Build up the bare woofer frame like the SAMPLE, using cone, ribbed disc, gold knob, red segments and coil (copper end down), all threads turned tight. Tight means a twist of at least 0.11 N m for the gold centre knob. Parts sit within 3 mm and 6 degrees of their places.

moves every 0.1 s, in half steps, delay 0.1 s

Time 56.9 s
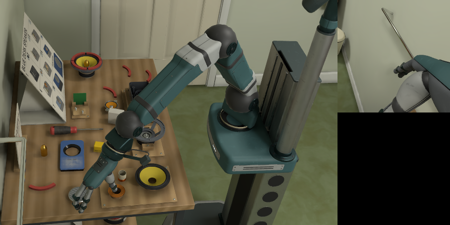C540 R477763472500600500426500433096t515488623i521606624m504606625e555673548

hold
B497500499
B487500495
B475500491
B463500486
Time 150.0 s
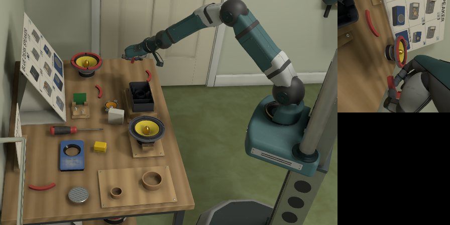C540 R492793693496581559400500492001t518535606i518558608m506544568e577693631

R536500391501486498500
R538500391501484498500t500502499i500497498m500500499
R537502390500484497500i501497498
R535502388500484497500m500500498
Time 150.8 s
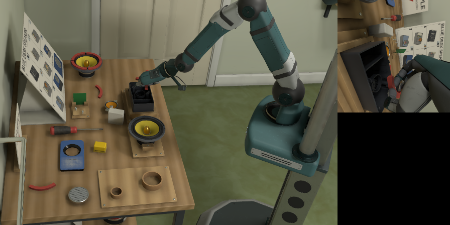C540 R507793647482579559405502468001t518536606i518558607m506544565e587675612

R534502387501478498500
R535502388501476498500
R535502388501476498500
R535502386500474500500t500502499m500499501
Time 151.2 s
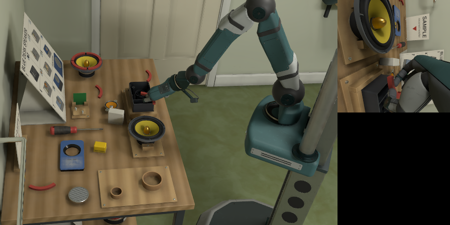C540 R515793624473578556412504453001t518536606i518558608m506545564e592671603

R534502390500474500500
R527506412500478500500m500499502
R518512438500484500500
R507510465
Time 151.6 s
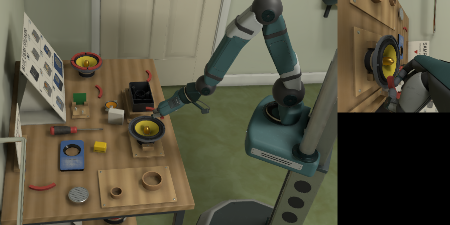C540 R521794604464578552421504439000t518536606i518558608m506544565e596668596

Rt500501500i500498499m500500501
Rm500500502
hold
hold
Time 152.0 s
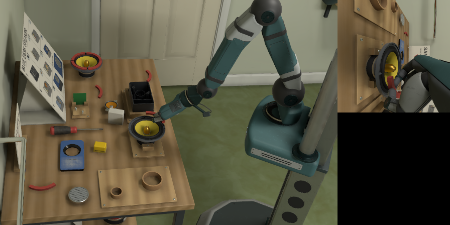C540 R521795601463578550422504437001t518535606i518558608m506544567e595669594

hold
R501512498499500504500
R500522497499500512500
R498524499
R500518500499500504500
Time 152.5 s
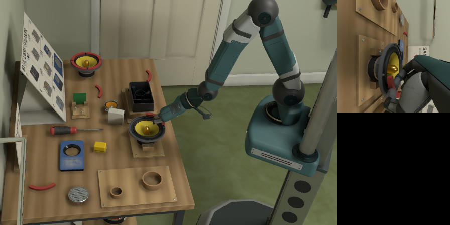C540 R521797601460577550422501437001t517535606i518558608m506544568e591671594

hold
R503504500
hold
hold
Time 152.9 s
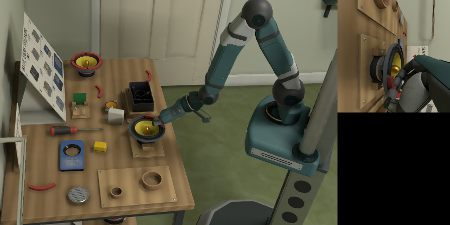C540 R521799601458576550422499437001t517535606i518558607m506544568e588672594

hold
R502502501497502498500t501503499
R500502503495504496500i501497499m500500499
hold
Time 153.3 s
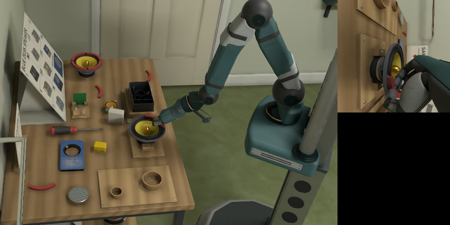C540 R521799601459577550422498438001t517535606i518558607m506544568e588672594

Rt500502499i500498499
Rt500501500i500499500
Rt500499500i500501500m500500501
Rt500496501i500503500
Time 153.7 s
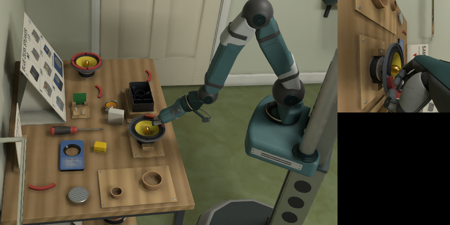C540 R521799601460578549421498439001t518535606i518558607m507544567e589672594

Rt500495501i499505500
hold
hold
Rt500499500
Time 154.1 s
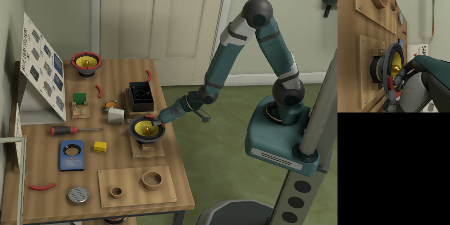C540 R521799601460578549421499439006t517531607i518562607m507544568e589672594

R500498500t500499499i499503501
R500480500502498501500
R500460500
R500452500502498501500m500500503
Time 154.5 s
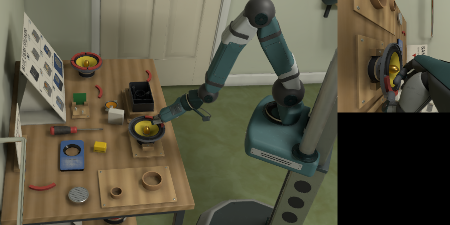C540 R521797601460577549421499438009t517530606i518565608m507544568e590671594

R500458500503498502500t500499500m500500505
R500476500m500500505
Rm500500504
hold
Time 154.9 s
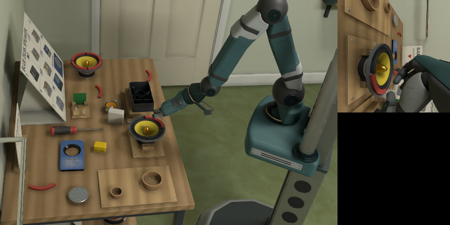C540 R521789601458576550422498437010t518529606i517565608m507544572e599667594

hold
B503500500
B513500500
B528500500
B541500500
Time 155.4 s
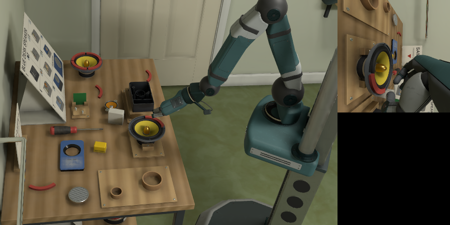C540 R520789601458576550422498437010t518529606i517565608m507543574e597667595

B551500501
B558500501
B561500501
B559500501
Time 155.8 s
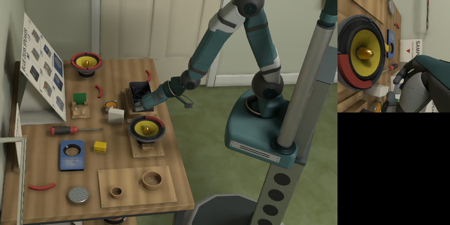C540 R500789609458576550422498437010t518529606i517565608m507543574e578667603

B554500501
B545500501
B533500500
R503498500 B519500500
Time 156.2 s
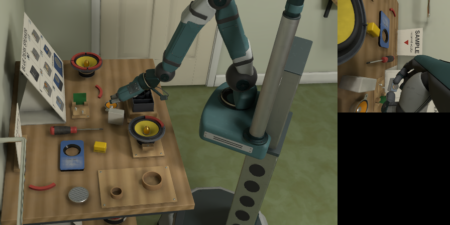C540 R478790618458576550422499437010t518529606i517565608m507543574e557667611

hold
hold
hold
hold
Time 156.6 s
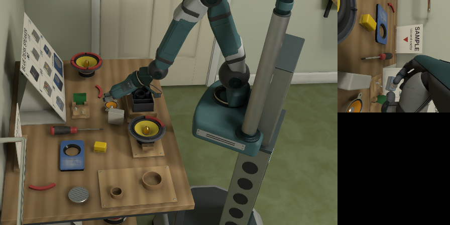C540 R474789619458576550422498437010t518529606i517565608m507543574e552667613

hold
hold
R487504477498494499500t499495500i499505500
R471510450498490499500t499493501i499506500
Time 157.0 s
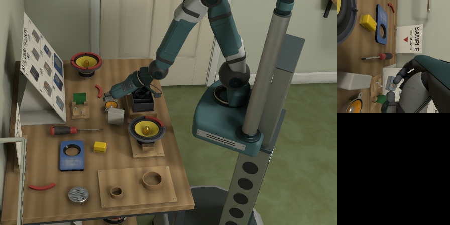C540 R474789619458576550422498437010t518529606i517565608m507543574e552667613

R459514426497484498500
R451516409495482496500t500497500
R446518403495482496500
R444518399495482496500
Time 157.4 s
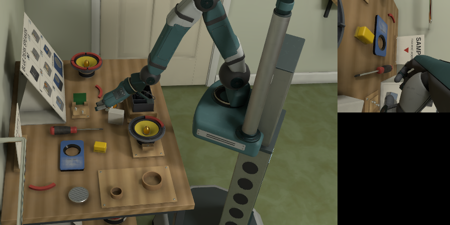C540 R466792606455578544429499430020t517522607i517571608m507544574e546670609

R445518397495484496500
R446518396495484496500
R446518396496486495500
R445518395496486495500
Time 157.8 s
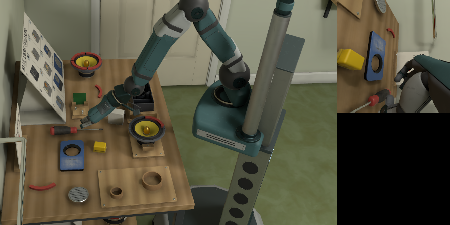C540 R454796585453580537438499422020t517522606i517571608m507544574e537676601

R446516396495488496500
R446516396495490496500
R445518397495490496500
R445518397498490496500
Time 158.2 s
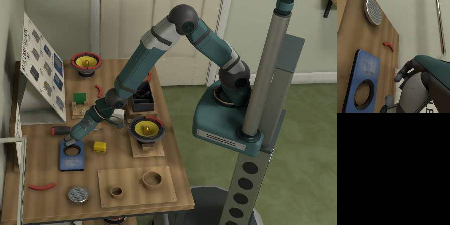C540 R442800564453583531445499417020t517522606i517571608m507544574e530684592

R448518397498490496500
R446518396497492498500
R447518399495494496500
R449516403498494496500
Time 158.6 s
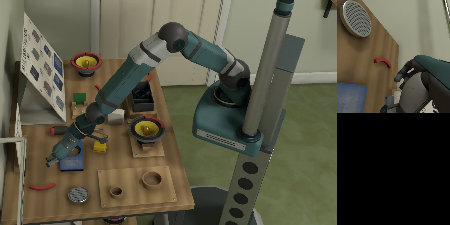C540 R430805542454585526450500413020t517522606i517571608m507544574e523696582

R458512417498494496500
R469510438
R484504465
hold
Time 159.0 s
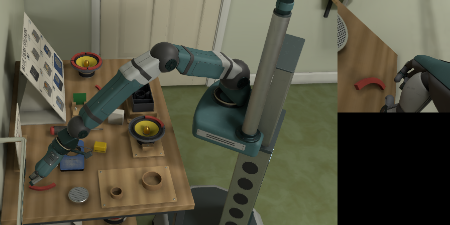C540 R420808525456587524454501411020t517522606i517571608m507544574e518710575

R501498498499500502500
hold
R498504499
R494526498
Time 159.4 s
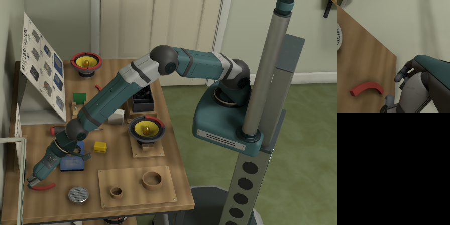C540 R420808524456587523454500411020t517522606i517571608m507544574e518711574

R492546497
R494552498
R496544499
R500526500
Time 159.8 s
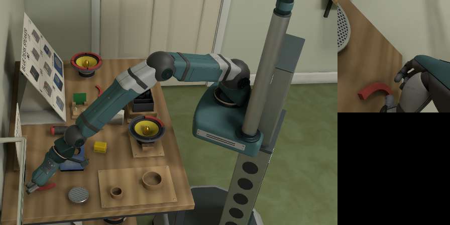C540 R418816523456587523454500411020t517522606i517571608m507544574e515717573

hold
hold
hold
Rt501506500i501494500
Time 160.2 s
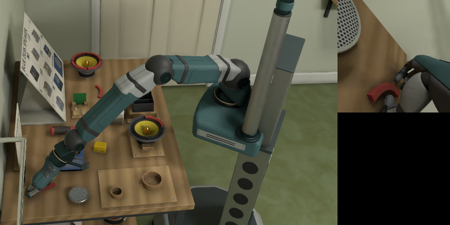C540 R418819523456587523454500411020t517522606i517571607m507544574e515720573

Rt501512500i502488500
hold
Rt500508500i500495500
Rt500502500
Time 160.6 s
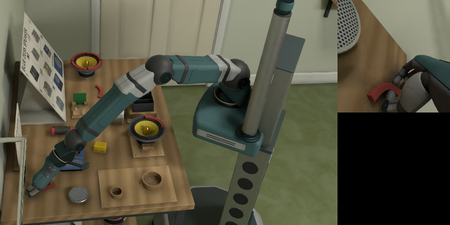C540 R418819523456587523454500411005t518533607i518561607m507544574e515720573

Rt500494499i500498499m500500499
Rt500496498i501495498m500500497
Rt500500498i501493498
R499500502m500500497
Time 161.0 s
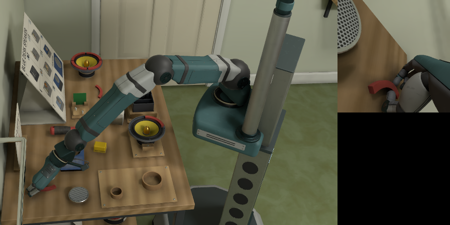C540 R419819523456587523454500411005t518530605i519558606m507544572e515720573

Rt500503499i500496499m500500497
Rt500502500i500497500m500500497
Rt500500501i500498501m500500497
Ri500498500m500500497
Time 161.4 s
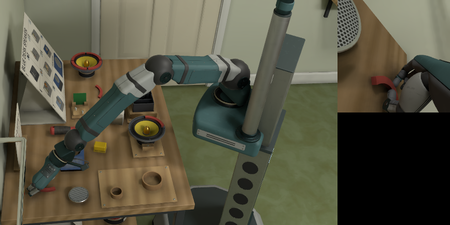C540 R418819523456587523454500411002t518533605i519556607m507544568e515720573

hold
Rt500502500i501497499
R500498500t500502499i501496499
R502482504m500501499
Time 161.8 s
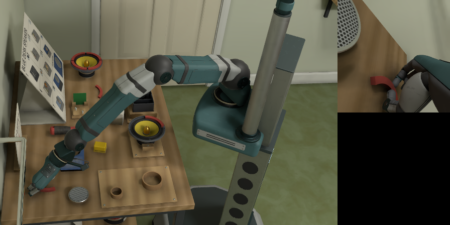C540 R418819523456587523454500411002t518533606i519555607m507544566e515720573

R504464511i500497498
R513460535499504502500t500500499i500497498m500500501
R524470561499508502500
R531476582499510502500t500499500i501498499m500499503
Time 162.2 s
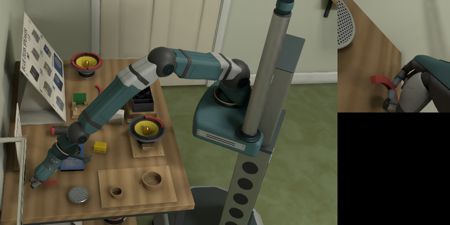C540 R420812528455586524452499412002t518533606i519555608m507544566e516713575

R534474594500512500500m500500503
R536474601500512500500t500501500
R538474602500514500500i500497499
R538474602500514500500
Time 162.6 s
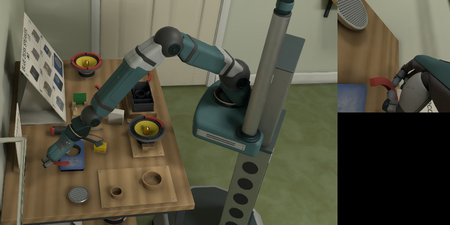C540 R428807548457586526445498417002t518532606i519555608m507544569e520699583

R536474604500514500500m500500499
R535476605500516500500i500498499
R535476605500516500500m499500500
R536474604500516500500t499500500m500500502
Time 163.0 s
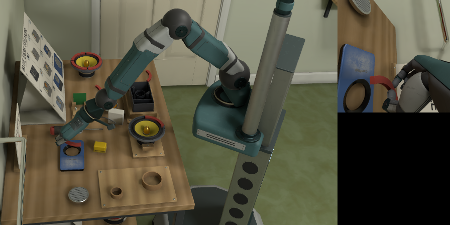C540 R437802569459586530436497423002t518533606i519555608m507544568e526688593

R536474604500518500500i500499499
R535474602500518500500m500500502
R533476601502518501500m500500502
R527480584502516501500
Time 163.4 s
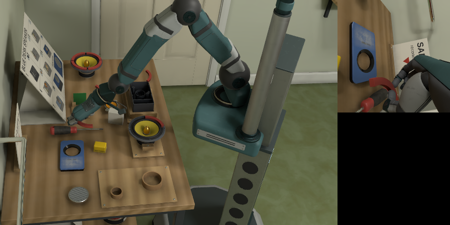C540 R445796590463586535427496432002t517532607i519556608m507544570e533679602

R520486563500512500500
R510492536
hold
hold
